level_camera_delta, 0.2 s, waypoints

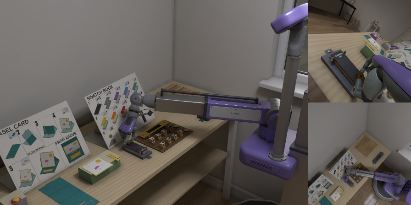R -129 1101 1734, 0 100 -1, -44 -1 -90, 3, tips 18 32 103, 18 66 105, 7 32 73, -8 29 66, -17 31 59. Base. Camera 1135, 0 45 90, 100 0 0

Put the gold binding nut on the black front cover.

R500500499500533500497t499503499i501496498m500500500r500500498l501500501 B500500500
